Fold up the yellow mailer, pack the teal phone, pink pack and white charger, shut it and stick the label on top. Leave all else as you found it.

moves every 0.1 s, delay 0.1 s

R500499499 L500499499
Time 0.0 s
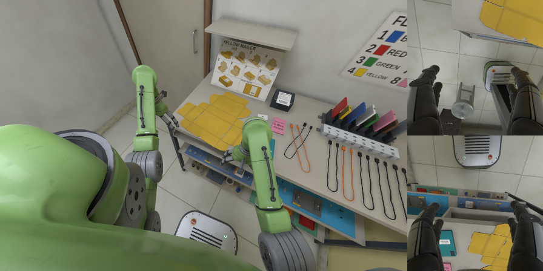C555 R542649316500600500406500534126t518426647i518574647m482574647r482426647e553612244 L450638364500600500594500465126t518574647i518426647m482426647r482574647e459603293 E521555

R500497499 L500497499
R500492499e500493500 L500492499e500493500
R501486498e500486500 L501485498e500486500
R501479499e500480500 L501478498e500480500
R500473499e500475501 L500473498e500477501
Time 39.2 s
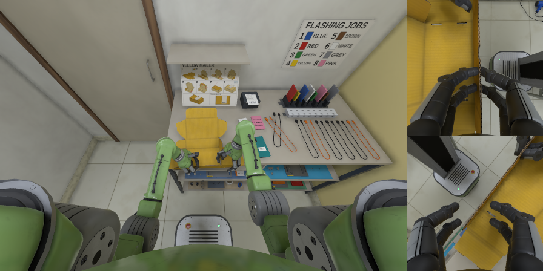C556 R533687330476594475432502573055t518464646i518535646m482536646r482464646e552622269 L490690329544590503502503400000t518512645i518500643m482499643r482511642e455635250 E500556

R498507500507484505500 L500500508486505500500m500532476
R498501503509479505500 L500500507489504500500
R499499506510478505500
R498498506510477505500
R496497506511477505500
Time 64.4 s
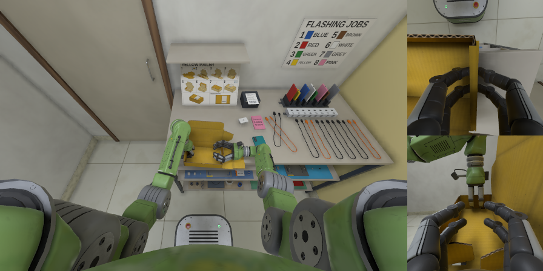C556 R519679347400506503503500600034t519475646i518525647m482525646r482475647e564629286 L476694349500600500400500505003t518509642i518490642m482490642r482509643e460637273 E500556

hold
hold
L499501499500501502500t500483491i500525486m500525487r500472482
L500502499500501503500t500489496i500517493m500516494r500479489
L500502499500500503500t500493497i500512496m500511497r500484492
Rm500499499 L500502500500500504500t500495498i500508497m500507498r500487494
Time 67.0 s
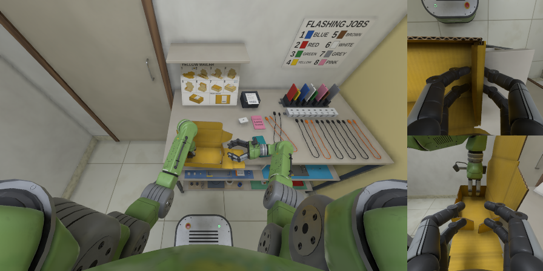C556 R539672344404528509506489599034t519475646i518525647m482525646r482475647e567625275 L476691349489599500401489505016t518516644i518483644m482483645r482516644e463636274 E500556

R523501496524490487500 L499463497499499492500t500504502i500496502m500496501e496492503
R521502494524489487500 L508470496499499491500t500503501m500498501r500503501
R520503493523488487500 L518478496499500490500t500502501m500498501r500502501
R518505492522486487500 L529487495498500488500i500499500
R516506491521485486500 L534495495498500487500i500499500
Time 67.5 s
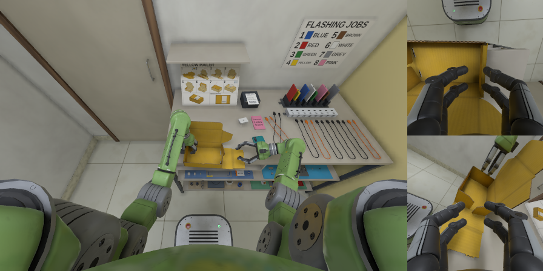C556 R552675342411546507480449583034t519475646i518525647m482525646r482475647e569626274 L482677348506600500400506505026t518522646i518479646m482478646r482521646e461634275 E500556

R514507489520484486500 L532505495499500489500
R511508487519483486500 L525516495500500491500
R509508486518482486500 L514528497
R508509486517481485500 L503533498500500498500
R508510486517481485500 L499523499
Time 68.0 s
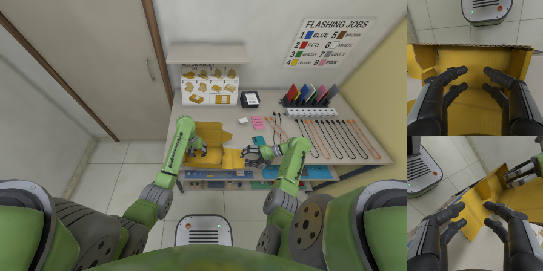C556 R559680336424565502444433548034t519475646i518525647m482525646r482475647e567629270 L495685346520598498402520505027t518522646i518478646m482478646r482522647e462635274 E500556

R507510486517481486500
R507510485517481486500
R507509485516483486500
R504505491510489491500
R501502496
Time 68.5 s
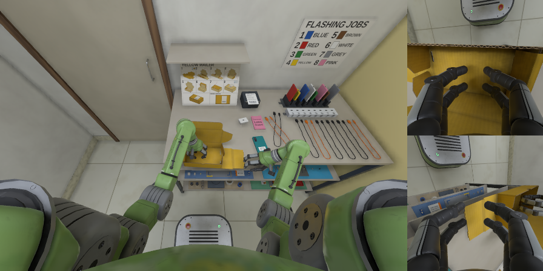C556 R564686329442581502419442506034t519475646i518525647m482525646r482475647e562634262 L495689346521598499402521505027t518522646i518478646m482478646r482522647e462637273 E500556

hold
L499500500
R499499500
hold
L499499498
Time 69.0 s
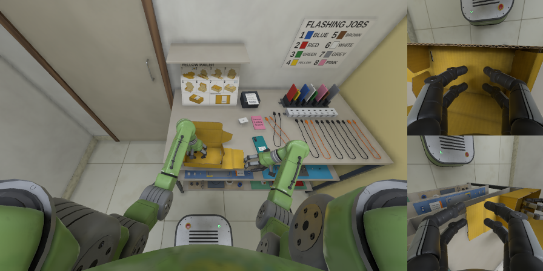C556 R564686329443582502418443504034t519475646i518525647m482525646r482475647e561635261 L495689346521598498402521504027t518522646i518478646m482478646r482522647e462637273 E500556

R499498499 L499498497
hold
hold
R499500500
hold
R493500509501501498500t500505500i500495500m500496500r500505500 L499506500
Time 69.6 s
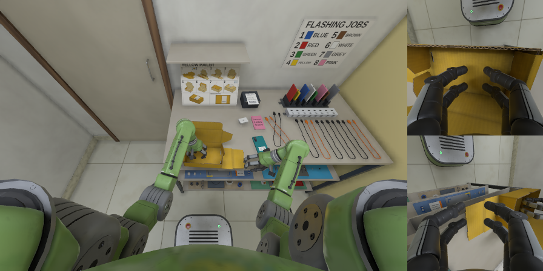C556 R564686329443582502418443504034t519475646i518525647m482525646r482475647e561635261 L495689346521598499402521504027t518522646i518478646m482478646r482522647e462637273 E500556

R480501526503502494500t500510500 L499517500500499500500
R471503538505502491500t500505500i500495500m500496500r500505500 L499523500
R468504540505502489500t500505500i500495500m500496500r500505500 L499521501
R466505538504502488500i500495500m500496500r500505500 L499514500
R464506534502502487500m500496500
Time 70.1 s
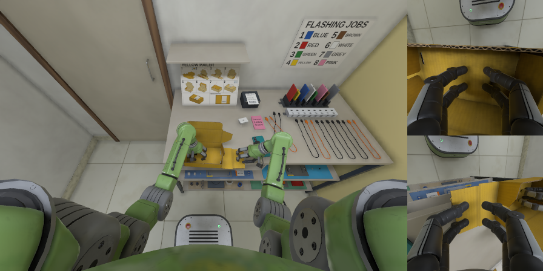C556 R554688343453588507412452503021t519482646i518519647m482520646r482480647e559636265 L495696347520598499402520504026t518520646i518478646m482478646r482520646e462638273 E500556

R463506525501501490500t500503499i500496499m500496499r500504499 L500508497500500499500t500504502
R462503513t500508497i500488496m500489496r500512496e490503506 Lr500504502
R463502504501500504500t500501500i500498500m500499500r500502500e493506498 Lt500506503r500505502e499504497
R464502500502500514500t500498501i500503501r500498501 Lt500507503r500506502
R466503501502500520500m500506503 Lt500508504r500507503
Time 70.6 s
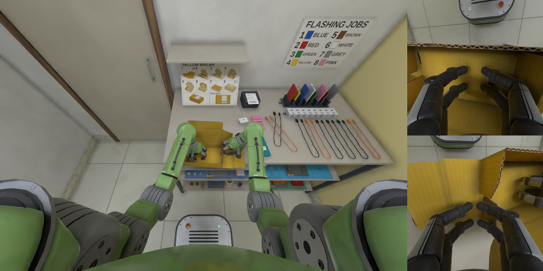C556 R535690354463592509407462503004t519489645i518509645m482510644r482490645e555637271 L495696347520598499402520504023t519518645i518478646m482478646r482518645e462638274 E500556

R470503503501500520500m500505503 L501508497t500508504r500508503
R478502503501500515500m500504502 Lt500509504
R489501502 Lr500508502
Lt500509503r500508502
hold
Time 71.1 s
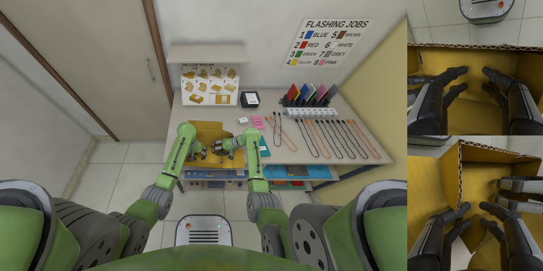C556 R521691355439579511421439503014t519485646i518515646m482516647r482485646e555638272 L495695348520598499402520504025t519520646i518478646m482478646r482520646e462638274 E500556

Lt499510503r500508502
Lr500509502
Rm500501500 Lt499510503
R500501501 Lt499510503
Lt499511503
R500501501m500500499 Lr500509502
Rm500499499
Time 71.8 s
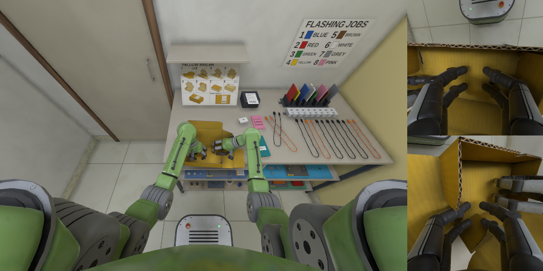C556 R521691355439579511421439503014t519485646i518515646m482517647r482485646e555638272 L495695348520598499402520504026t519521646i518478646m482478646r482521646e462637274 E500556

hold
R502500500500500499500t500496500i500503500m500502500r500496500 Lt499511504
R515498499499500490500t500491500i500509500m500508500r500491500
R530496498499500482500t500490500i500510500m500512499r500490500 Lr500509503
R539495498499500481500m500512499r500492500
R542496495498500485500 Lt499512503
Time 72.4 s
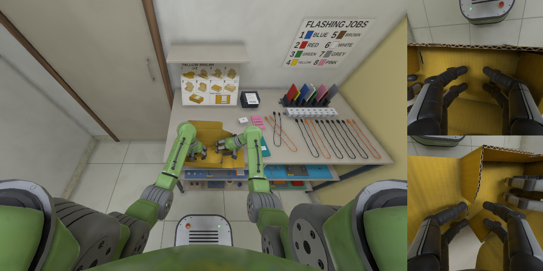C556 R530690355453588511412452503031t519476646i518523646m482525646r482477646e555637272 L495695348520598499402520504026t518521647i518478646m482478646r482522647e462637274 E500556

R543495488497499494500m500505500
R542494478496498503500m500499501 Lr500508502
R539494470495498510500m500496501
R537495464495498513500
R535499462497498512500m500497500
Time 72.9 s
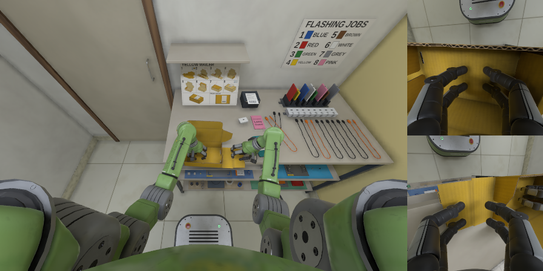C556 R552687344452587505413452503035t519474646i518526646m482528647r482474646e559636269 L495695348520598499402520504027t518521647i518478646m482478646r482523647e462638274 E500556

R531504464498499508500
R521513475499499504500 Lt499511502r500507502
R511520486
R504516495 Lt499510502
R501506499499500500500
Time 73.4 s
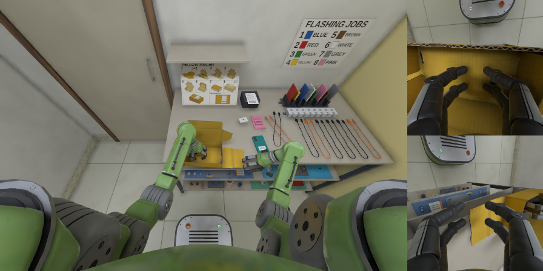C556 R564692331443582502418443503035t519474646i518526646m482527647r482474647e561637263 L495695348520598500402520504027t518522646i518478646m482478646r482523646e462638274 E500556

hold
R499500500 Lr500506502
R497502500 Lt499510503
R489511501
R480516502
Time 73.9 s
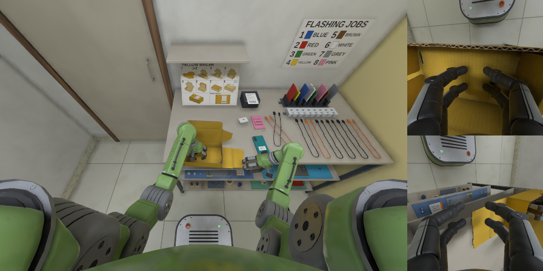C556 R564694331443582502418443503035t519474646i518526646m482527647r482474646e561637263 L495695348520598500402520504027t518521646i518478646m482478646r482523646e462638274 E500556

R473503503500500498500
R470485506
R472474517500500501500 Lr500506503
R476471528500500503500
R474473533500500501500 Lt499509503
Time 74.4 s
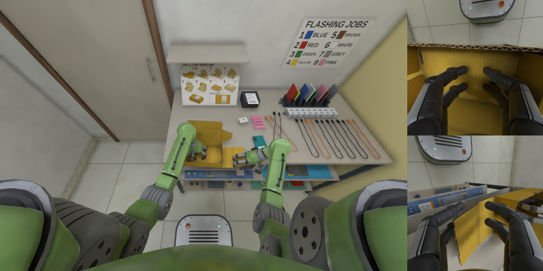C556 R550690336443582502418443503035t519474646i518526646m482527647r482473647e558637262 L495695348520598500402520504027t518521646i518478646m482478646r482523646e462638275 E500556

R467477531500500497500
R463480522500500490500e491498512 L499510496499500499500r500505502e499501497
R461481513500500485500 Le499502497
R460485506499500483500t499502500r500501500
R462489503499500484500 Lt500508502
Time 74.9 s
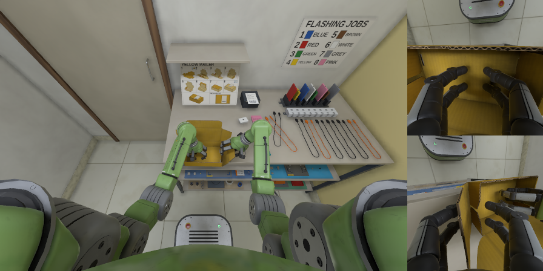C556 R532678347457590501410457503037t519472647i518526646m482527647r482473647e555634270 L495695348520598500402520503027t518522646i518478646m482478646r482523647e462637274 E500556

R475493502500500490500 Lr500504502
R490496501501500498500i500498500m500498500r500505499
R509499500501500508500t500515496i500487496m500487496r500518495 L500512496t500503501i500501500m500501500r500500501
R525499499500500516500t500525492i500473490m500473490r500533489 Lt500495499i500507498m500507498r500491498
R535497499501500519500t500531488i500465483m500465483r500541482 Lt500490497i500514495m500514495r500485495
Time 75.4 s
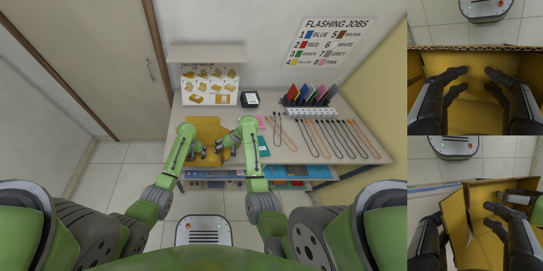C556 R528676347463593501407463503030t518473647i518519645m482520645r482474646e552633271 L495695348519598500402519503028t518523646i518479646m482479646r482524647e462637274 E500556

R540495498501500518500t500516494i500482492m500482492r500523491 Lt500489496i500516494m500516494r500482494
R546492498501500515500t500505500i500497501m500496501r500509499 Lt500492499i500509497m500509497r500489497
R551489498501500513500t500500502i500501503m500500503r500502501 Lt500502503i500499501m500499501r500499501
R549498497501500512500t500498503i500504504m500503503r500499502 Lt500508505i500493503m500494503r500507504
R545509497501500512500t501495502i500504502m500503501r500495502 Lt500510505i500492503m500492503r500509504
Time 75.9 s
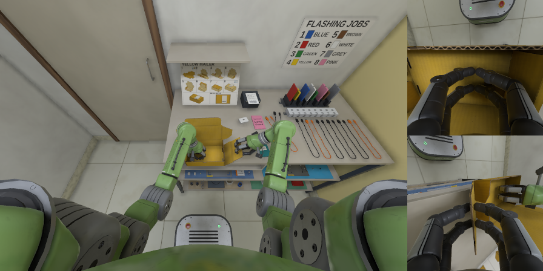C556 R551673346437578502422437503001t518488644i518505642m482506642r482490643e562631272 L495696347520598499402520503001t518508641i518491642m482491643r482508642e462637273 E500556

R538521497501500512500t500500501i500503503m500503502r500500501 Lt500509503i500493502m500493502r500508502
R531530497500500512500t500495502i500512504m500512504r500493503 Lt500513505i500491503m500490503r500513504
R516537498500500513500t500490502i500517504m500516504r500488502 Lt500515505r500515504
R502538499501500513500t500489501i500516502m500516502r500487501 Lt501517505r500516504
R497526499501501508500 Lt501518505m500498500r500516504
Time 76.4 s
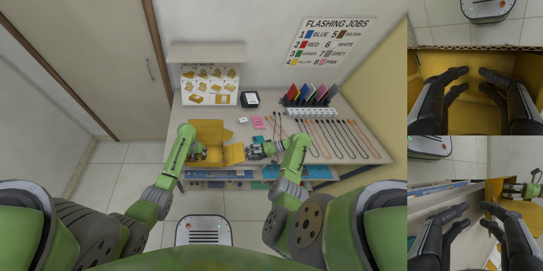C556 R565687346420559502441420502024t518479647i518519647m482519646r482480647e574630281 L495696347521598500402521503018t518514644i518480647m482479647r482515644e461638273 E500556

Rr500496500 Lt500517505i500499500r500515504
Lt500517505r500514504
Lt500517505r500513504
Lt500517504
Lr500511503
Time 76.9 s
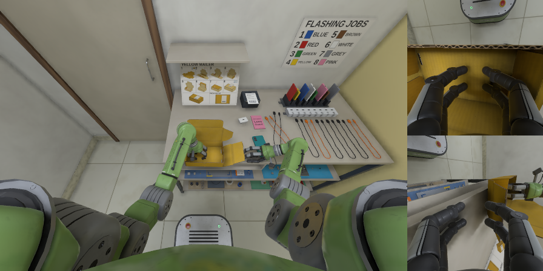C556 R565691346417556503444417502035t518474646i518526647m482526646r482474647e576631283 L495695348521598500402521503026t519520646i518478647m482478646r482522646e462637274 E500556

R498500501
Lt500515503r500510503
hold
Lr500509503
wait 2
R483499505500498502500 Lt499514503r500508503
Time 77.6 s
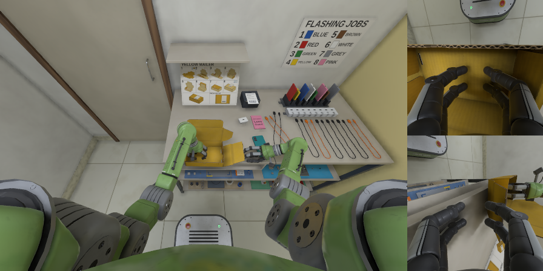C556 R565691346417556503444417502035t518474646i518526647m482526646r482474647e576631283 L495695348520598500402520503028t519522646i518478647m482478646r482523647e462637274 E500556

R468498509500497503500
R463492508500498505500 Lt499513503
R465486505500499507500
R465483503500500507500 Lr500507503
R465483501500500505500 Lt499512503
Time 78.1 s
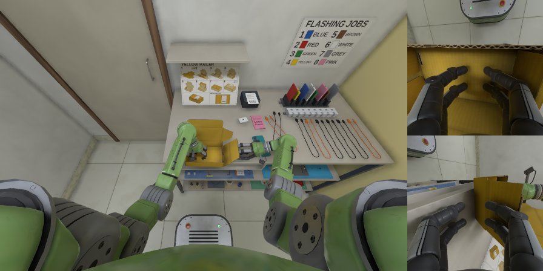C556 R549687349413549500451413501035t518474646i518526647m482526646r482474647e571632284 L495695348520598500402520503028t518522646i518478647m482478646r482523647e462637274 E500556

R464485500
R463487501501500498500m500501501 Lr500507502
R470492501500500491500 Lt500510503
R478497501500500485500i500502500 Lr500506502
R485500501500500482500 Lt500509503
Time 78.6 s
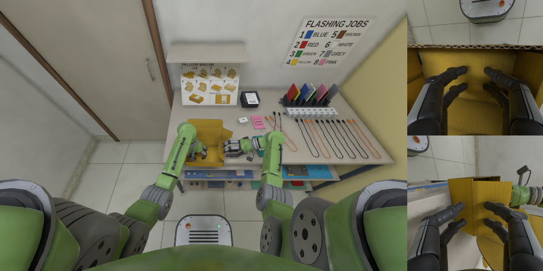C556 R533680349416554500446416500033t518474646i518523646m482524646r482474647e563634277 L495695348520598500402520503028t518523647i518478647m482478646r482523647e462637274 E500556

R489501500499500481500i500504501m500503501
R491501500499500481500i500503501m500504501
R493502500499500481500i500501500 Lt500509503
R494503500499500480500i500499500m500504501 Lt500508503r500506502
R494503500499500480500
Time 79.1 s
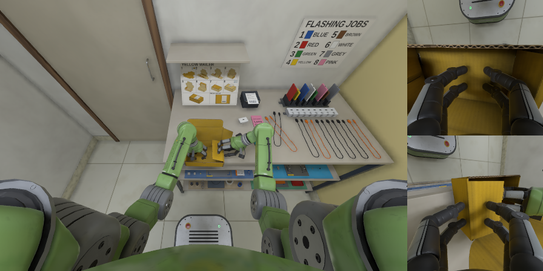C556 R529681349439579501421439500037t518474646i518527647m482525646r482474647e557634273 L495695348520598500402520503028t518522647i518478647m482478646r482523647e462637274 E500556

R494504500499500481500m500503501 Lt500508502r500506501
R494504500499500481500m500501500
R494505501499500480500m500499500 Lt500508502r500506501
R495506501500500480500
R495508500500499481500
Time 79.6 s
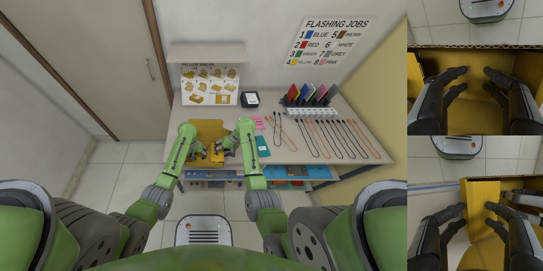C556 R527684349471596500404471501035t518474646i518526646m482527647r482474647e552633273 L495695348520598500402520504027t518522646i518478647m482478646r482522647e462637274 E500556

R496511500500500482500
R497520500500500484500 Lt500507502
R498527500499500487500 Lr500505501
R499520500500500492500m500499499
hold
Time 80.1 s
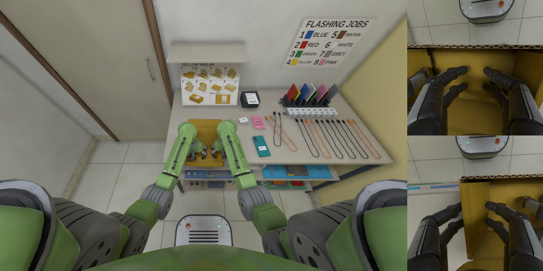C556 R526693349499600499400499500036t518474646i518527647m482527647r482474647e547633275 L495695348519598500402519503027t518522646i518478647m482478646r482522647e462637274 E500556

R500502499
Rm500499500
Rt500502500m500501500r500503500
R500500500t500505500r500505500
R501500500 Lt500507502
R501500500t500501500i500498500m500499500r500501500 Lr500505502
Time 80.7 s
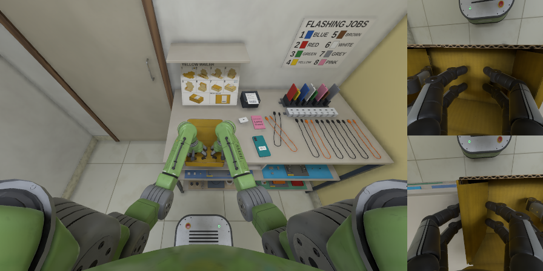C556 R527694349500600500400500500035t518476647i518527647m482527646r482476647e546634274 L495695348519598500402519503027t518522646i518478647m482478646r482522647e462637274 E500556

R501500500t500511496i500479493m500480494r500518493
R502500500t500524489i500461482m500462484r500534483
Rt500532483i500454473m500455475r500544473
R500498501500500500500i500465479m500466481
R498496501t500526486i500474486m500476487r500538476 Lt500506502
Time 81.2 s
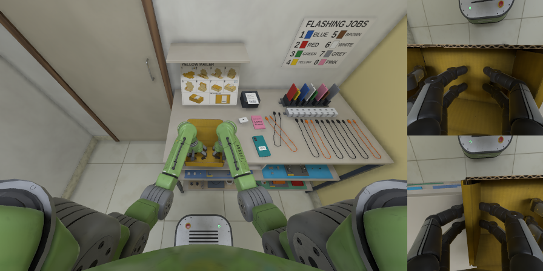C556 R528694348500600500400500501002t518487643i518506640m482506640r482488643e547634274 L495695348519598500402519503028t518522646i518478647m482478646r482523647e462637274 E500556

Lr500504502
R499496501m500475486r500538475
Rt500525485i500472484m500474485
R499497501 Lt500505503
R500496501
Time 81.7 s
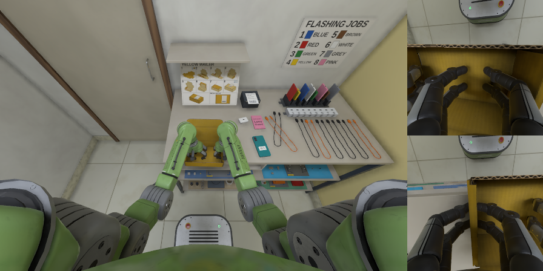C556 R529694348500600500400500501003t518489643i518508642m482508641r482489644e547634274 L495695348519598500402519503027t518522646i518478647m482478646r482522647e462637274 E500556

hold
R501497500 Lt500506502
R502497500 Lr500505501
hold
hold
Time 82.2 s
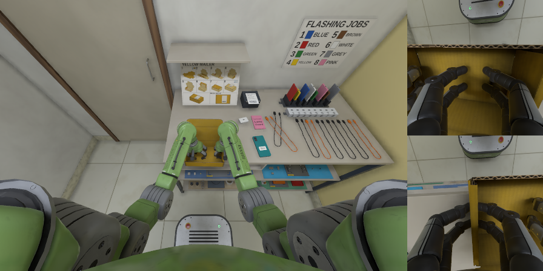C556 R530693349500600500400500501003t518490643i518508642m482509642r482490644e548634274 L495695348520598500402520504026t518521646i518478647m482478646r482521647e463637274 E500556

hold
R501500500500500498500t500519489i500478488m500479489r500530480 Lr500506502
R501501500500500496500t500513493i500486494m500487495r500523487 Lt500507503
R501501500500499496500t500510495i500491497m500492497r500518490 Lt500507502
R501501500500499496500t500507496i500495499m500496499r500515492 Lt500507502
R501501500500500496500t500505498i500497500m500498500r500512494
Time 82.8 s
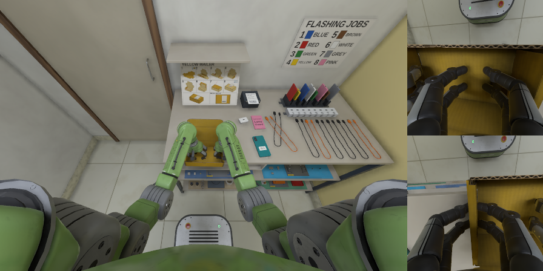C556 R529694349503600500400503500004t518489643i518509642m482510642r482490644e547634274 L495695348519598500402519504027t518521647i518478647m482478646r482522647e463637274 E500556

R500502499500500496500t500504498i500497500m500499500r500510495 Lr500505501
R500504499499500496500t500503499i500498500r500508496
R500504499499500496500t500502499i500498500m500499500r500507496
R500504499500500496500m500499500r500506497
R500505499500500496500t500501500i500498500r500505498
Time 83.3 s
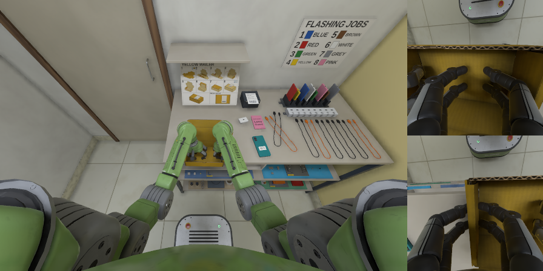C556 R530694349510599500401510500006t518490643i518512644m482512643r482491643e545634275 L495695348520598500402520504027t518522646i518478647m482478646r482523647e462637274 E500556

Rm500499500
Rt501500500r500504498
R500504499499499499500r500504499 Lr500504501
Rr500503499
Ri500498499m500499500 Lt500506502
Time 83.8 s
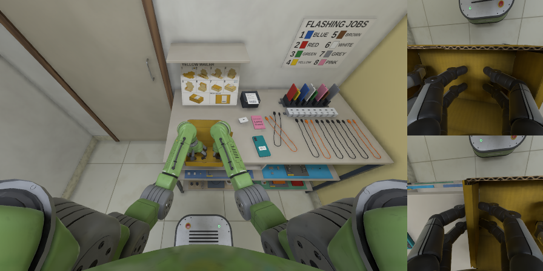C556 R530695349514599500401514500007t519489643i518513645m482513644r482490643e545634276 L495695348520598500402520504027t518522646i518478647m482478646r482523647e462637274 E500556

R500502499500500500500t499502499i500495498m500497499r500506498 L499507495
Rt499508497i500487495m500488496r500514494 L500494496
R500501498t499509496i500485493m500485494r500517492 L500478496500498498500
R501500498t500509496i500485493 L501464499r500500501
R501499497 L502460499500498499500t500497499r500497499
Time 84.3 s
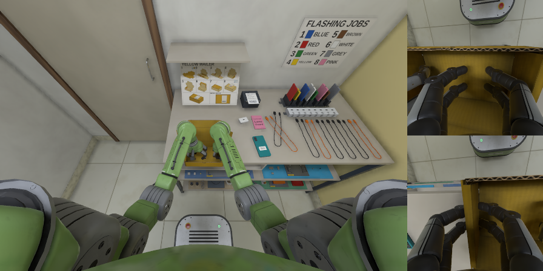C556 R530695348514599500401514500005t518491643i518512644m482512644r482491643e545633274 L495691346520598499402520502032t518527648i518478647m482478646r482526647e462637272 E500556

L503460499t500495499r500496499
R500498500 L501462500500499500500t500495499
R500498509 L496476507499499499500
R500499519r500515493 L490491515499499497500t500499499
R500500524m500485493 L487498519499499496500
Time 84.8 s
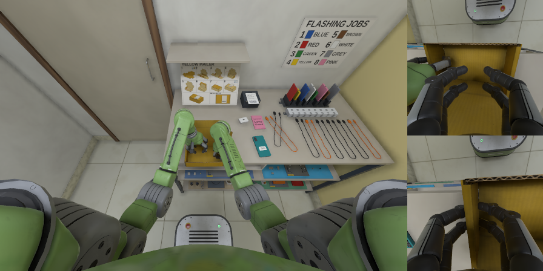C556 R530694350514599500401514500004t518491643i518511644m482512644r482492643e544633276 L495673348522598500402522500028t518522647i518478647m482478646r482522647e463631276 E500556

R500500525500499500500 L487499520500500496500
R500499523 L487499518500500496500
R501499522 L488498517501499497500
R501498522 L488498517501499497500
R501498523501499500500 L488498517501499496500
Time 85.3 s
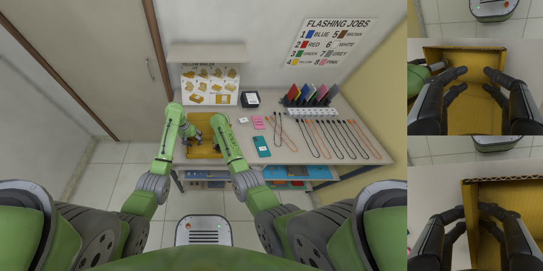C556 R530695362514599499401514499004t518491643i518511644m482512644r482492643e542628288 L489672358529596500404529499028t518522646i518478647m482478646r482522647e460629283 E500556

R500499523 L487499518500500496500
R500500522 L488499517500500497500
R500499513 L493499510
L498499502
hold
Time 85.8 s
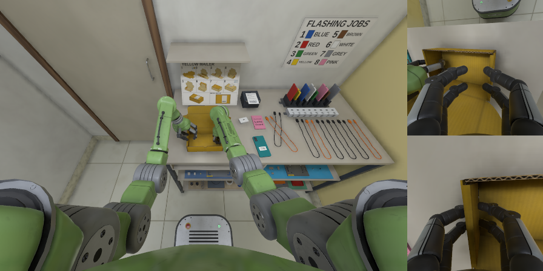C556 R530695374514599500401514498004t518491643i518511644m482512644r482492643e540622299 L483672366534594500406534498028t518522646i518478647m482478646r482522647e458626290 E500556

hold
hold
Rt500508496i500485493r500514493
R501500500
R502500499 L501500500
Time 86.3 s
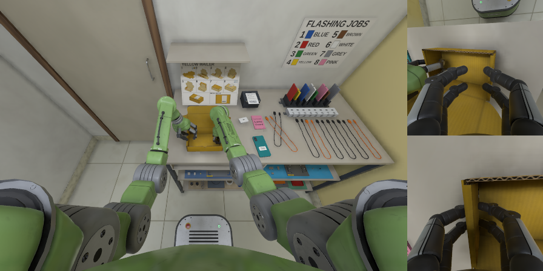C556 R530694374514599500401514498004t518491643i518511644m482512644r482492643e540623299 L483672367534594500406534498028t518522646i518478647m482478646r482522647e457626290 E500556

hold
hold
hold
Rt500504498i500492497m500492497r500507497 Lt500504500i500496500m500496500r500504500
R500499499t500499500i500499500m500499500r500501500
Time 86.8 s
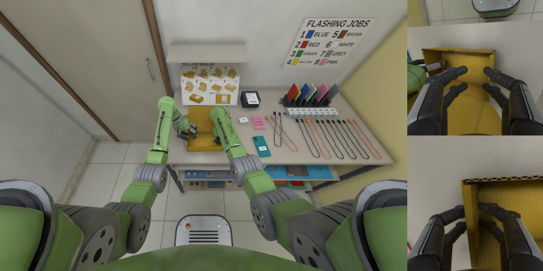C556 R530695374514599500401514498004t518491643i518511644m482512644r482492643e541623299 L483672367534594500406534498028t518522646i518478647m482478646r482522647e458626290 E500556

Ri500501500m500501500r500499500
Rt500499500i500502500m500502500r500499500
Rt500499500i500502500m500502500r500499500
Rt500498500i500503500m500503500r500498500
Rt500490501i500509501m500509501r500489501
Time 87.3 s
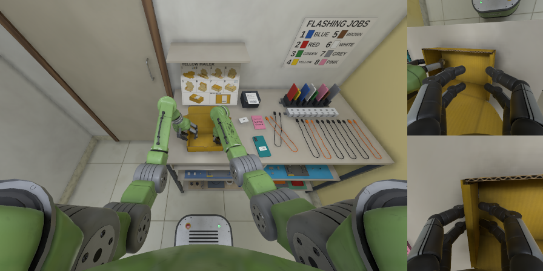C556 R530695374514599500401514498009t518488644i518514645m482514644r482489644e541623299 L483672367534594500406534498035t518526646i518475647m482474647r482526647e458626290 E500556

Rt500489502i500510501m500510501r500488502
R500499499t500490502i500509501m500508501r500489502
Rm500504502r500493502
Rt500497501i500503501m500502501
hold
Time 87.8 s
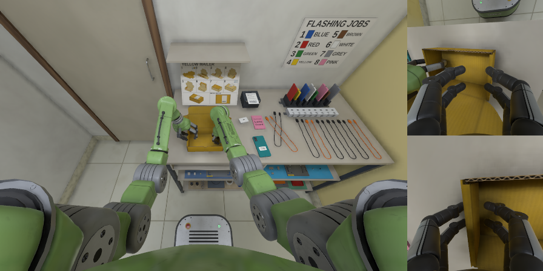C556 R530695374514599500401514498032t518476646i518524646m482525646r482477646e540623299 L483672367534594500406534498035t518526646i518474647m482474647r482526647e458626290 E500556

Rm500501500
Rr500499500
R500490499500500502500t500499500 L500500501
R500476499500500505500 L500502506
R500466499500500507500 L500504509
R500464498500500508500 L500504509
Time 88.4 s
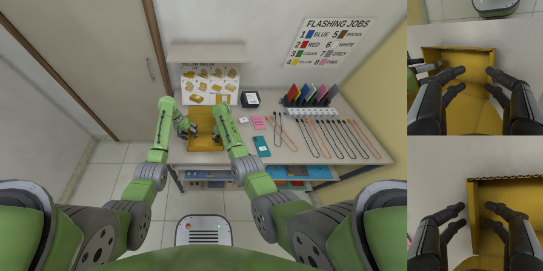C556 R530688374509600501400509498036t518474646i518526646m482526646r482474647e542622298 L483673369534594500406534498035t518526646i518474647m482474647r482526647e458626292 E500556

R498468498499500512500 L500504509
R494477499499500518500 L500503510
R491485501499500523500 L500503507
R489491501499500525500 L500500503
R491495500500500520500
